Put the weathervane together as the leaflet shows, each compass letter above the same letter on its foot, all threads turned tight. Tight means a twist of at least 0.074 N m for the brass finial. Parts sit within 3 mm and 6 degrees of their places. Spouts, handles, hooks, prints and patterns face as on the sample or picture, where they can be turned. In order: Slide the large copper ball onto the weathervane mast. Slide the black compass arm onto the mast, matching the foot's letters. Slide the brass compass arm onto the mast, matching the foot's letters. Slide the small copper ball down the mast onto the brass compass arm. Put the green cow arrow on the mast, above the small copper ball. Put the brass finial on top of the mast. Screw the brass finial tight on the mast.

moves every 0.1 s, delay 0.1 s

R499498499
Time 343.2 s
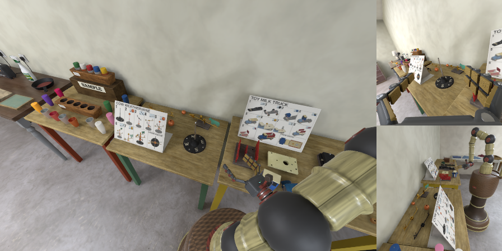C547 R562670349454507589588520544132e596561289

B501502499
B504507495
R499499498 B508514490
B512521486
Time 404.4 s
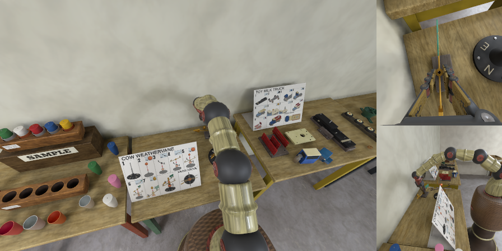C547 R554725451542591498494500400020e533605363

R500491499
R500481499
R500466499
R499454496500499500500
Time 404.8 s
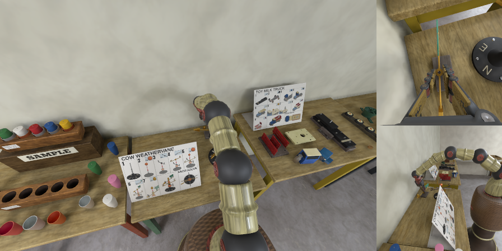C547 R554719450542591498495500400020e533601361

R499449486500495500500
R500448476500490500500
R501448466500486500500
R502448461500484499500
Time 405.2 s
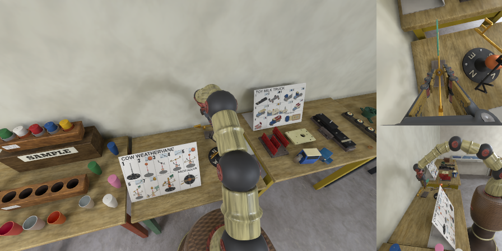C547 R554702444542591503505501400020e533586354

R502450456499482499500
R501452453499480500500
R501453450499479500500
R501454449499479500500
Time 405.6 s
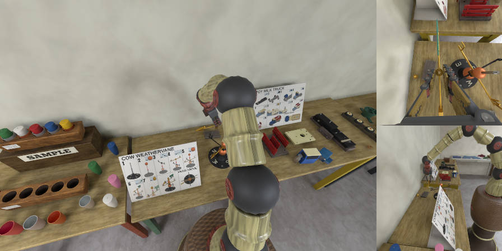C547 R554682426539591515533502406020e535560334

R502457448499478500500
R504459449499477500500
R508466449499476499500
R511473451499475499500
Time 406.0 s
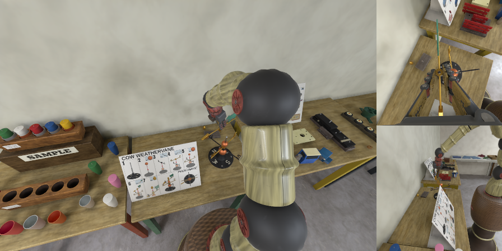C547 R555664403531591529566501424020e539538300

R514485459499477500500
R516496469500480500500
R515504480500485499500
R512506487500489499500
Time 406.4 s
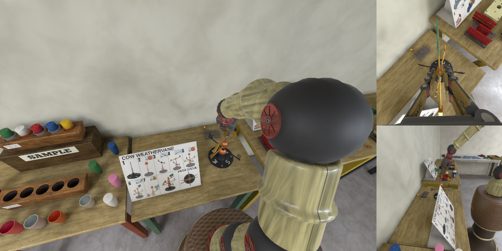C547 R560662391522591536584502446020e542533286

R507503493500493500500
R505502495
R502499496500499499500
hold
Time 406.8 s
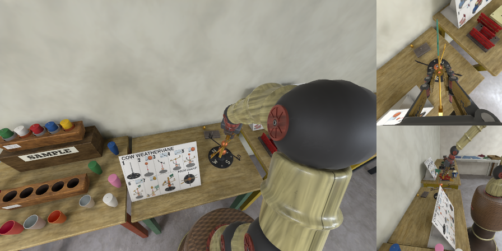C547 R562665388519591538588501453020e543532283

hold
hold
hold
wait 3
R501498504
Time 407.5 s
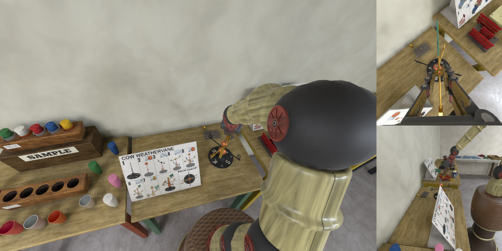C547 R562665387520590538588501453020e543533283

R501499509
R501500514
R501500515
R501500512
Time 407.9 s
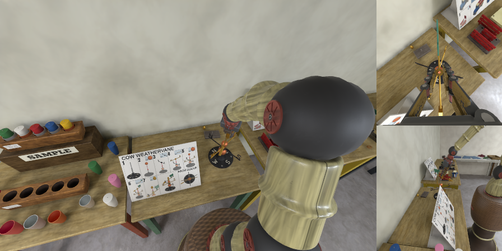C547 R563666392520591538588500453020e543533287

R501500507
R500502501
R500503498
R500503498
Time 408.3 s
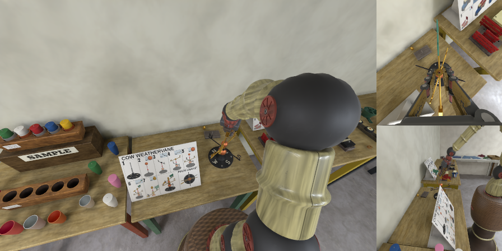C547 R563668395520591538588501453020e544535291

R500503499
hold
hold
R499497499500500501500
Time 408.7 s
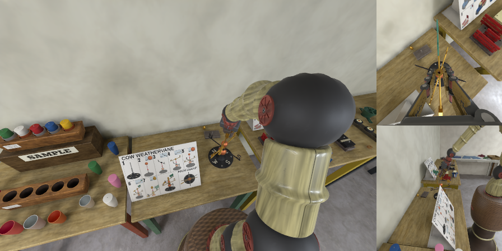C547 R563669395519590538588501453020e544535292

hold
hold
R500503498
R500510498
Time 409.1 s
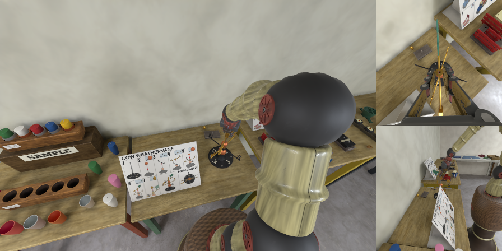C547 R563670395519591538588501453020e544535292

R500519498
R500522499
R500520499
R500513498
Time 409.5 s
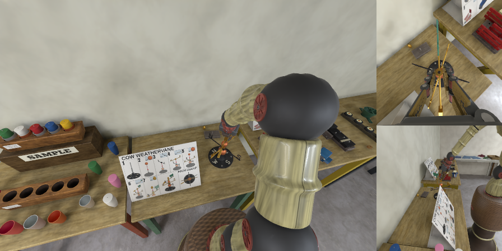C547 R563679395519591538588501453020e544538297

R499506498
R500503499500500500516
hold
hold
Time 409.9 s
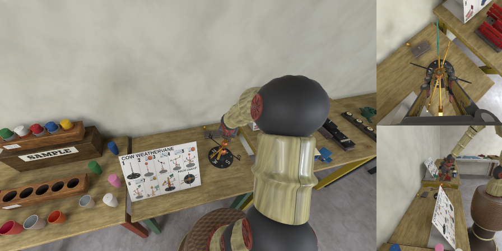C547 R563682395519591537588501453020e545541300

hold
hold
hold
hold
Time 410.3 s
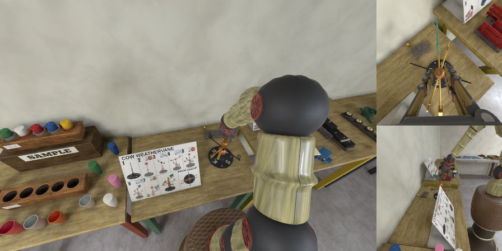C547 R563682395519591537588501453034e545541300

hold
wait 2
R498492495
R497484492
R494473489
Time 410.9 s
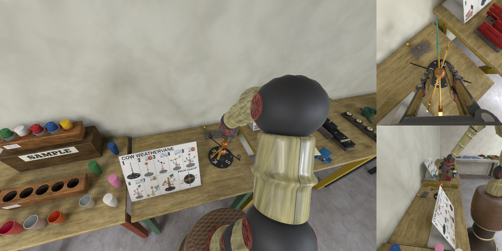C547 R563682394519591537588501453036e544540299

R493468488499502500500
R491469493498508501500
R488474501496515502506
R486482511494522504500
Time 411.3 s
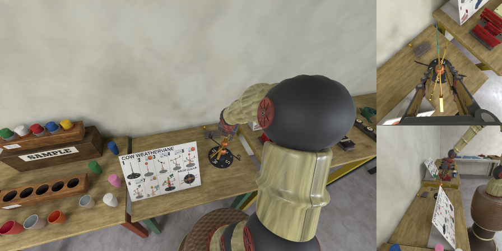C547 R560670391520591536586501449036e543535291

R486489518493527505500
R487497524493530506500
R488503527494531507500
R490511528496531508500
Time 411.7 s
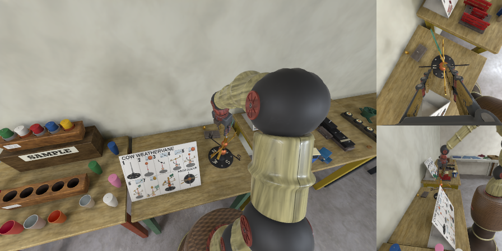C547 R554666399524596517558500418041e540539305

R492517530497530508500
R493522532498530508500
R494524534499530508500
R494527535500529508500
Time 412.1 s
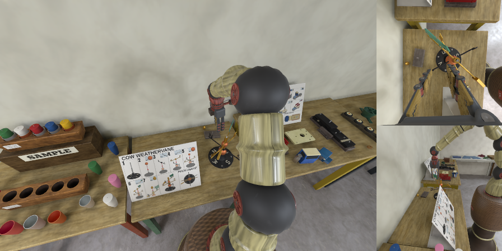C547 R551674413517598503517500401042e541550324

R494528535501529509500
R494529534502529509500
R494528534503529508500
R493528534504529508500
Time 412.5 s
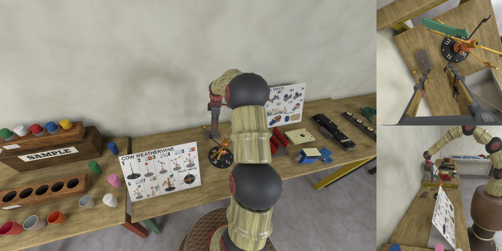C547 R549685425507600498479500402042e543560336

R492527533505529508500
R492528533505529507500
R492528533506529506500
R491530533507529506500
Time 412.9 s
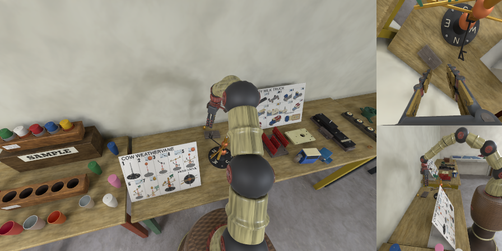C547 R546697440497600502441500419042e545573348

R491531533508529506500
R491533532508527505500
R492535530507525503500
R493535524506520502500
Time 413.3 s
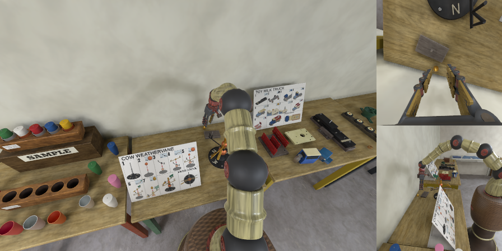C547 R543711454492599513413500450042e545586355

R495532518505515501500
R497524511504509501500
R499516505503504500500
R500509501
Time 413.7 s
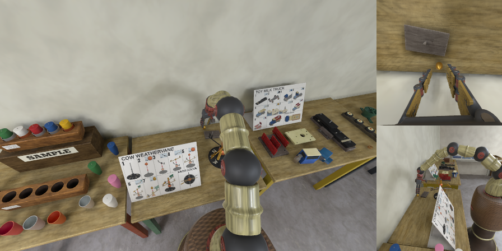C547 R541725462494598520404500472042e544598360

R499505499501501500500
R499502499501500500500
hold
hold
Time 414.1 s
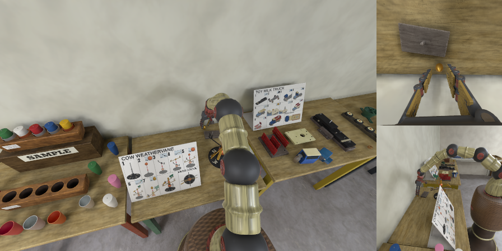C547 R541728463494598521404500473042e544600361

hold
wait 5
R499497498
hold
hold
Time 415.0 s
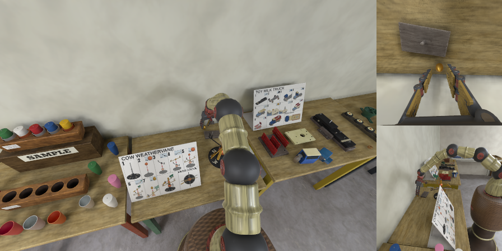C547 R541728463494597522404500473042e544600361

hold
R499504500
R499510501
R499514500
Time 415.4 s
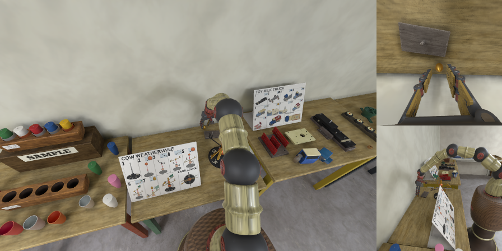C547 R541729463494597522404500473042e544600362

R499511499500500500471
R499508498
R500503499
hold
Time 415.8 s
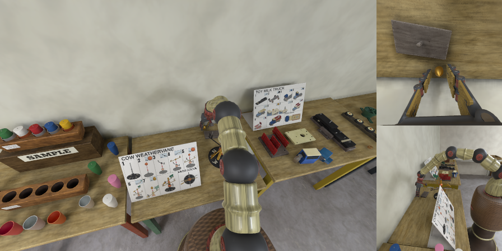C547 R541735463494598521404500473042e543605363

R500499498
hold
hold
hold
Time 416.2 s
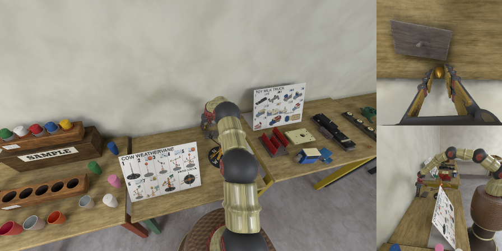C547 R541735463494597521404500473024e544605363

hold
hold
R499490499
R499481498
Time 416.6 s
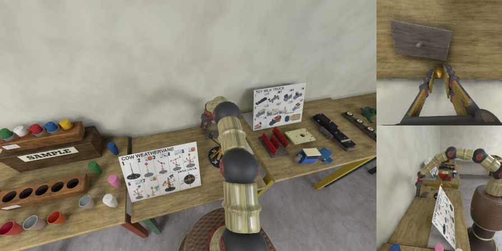C547 R541735463494597521404500473024e544605363

R500470494500496500500
R501463487500490500500
R503458478500483500500
R503455471500477501500
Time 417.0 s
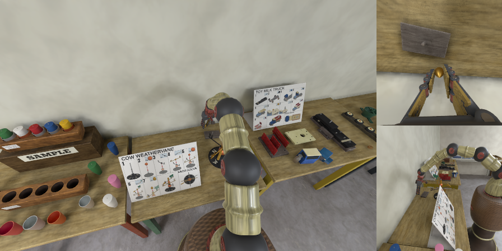C547 R541723460492597521407501464023e545592357

R504455466500473501500
R504457466500471500500
R504461467499470500500
R503465468499469500500
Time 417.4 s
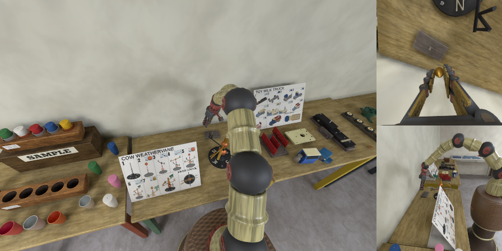C547 R542708449485597519424501436023e547579350

R503468470499468500500
R504470472500468500500
R504472471499468500500
R504473470499467499500
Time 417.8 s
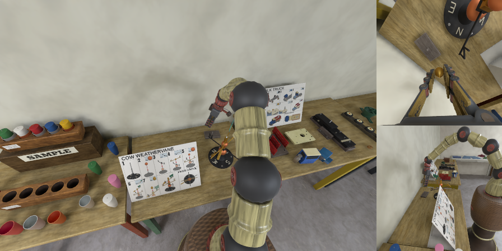C547 R544695437479597510459501409023e550569342

R505472469499467499500
R505471468500468499500
R505472467500468500500
R506473467500468500500
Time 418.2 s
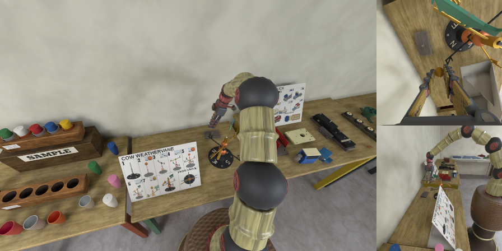C547 R546684425477597500503501400023e551561335

R507474468499468500500
R508476468499468499500
R510480468499468499500
R512483468500468499500
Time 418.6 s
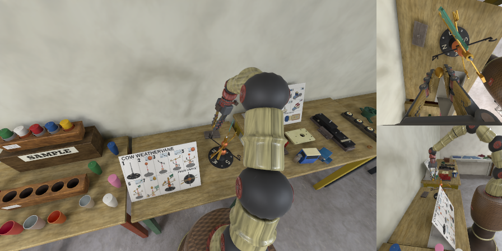C547 R548674412480597490547501412023e550554328

R515488469499468500500
R517492471499470500500
R516497476499474500500
R515501481500479499500
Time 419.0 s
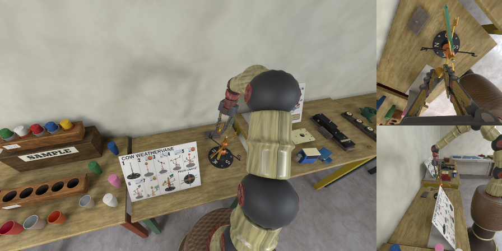C547 R554669400486597482580501440023e550550322

R512503486500484499500
R508502490500489500500
R505501494500494500500
R503500496500497500500
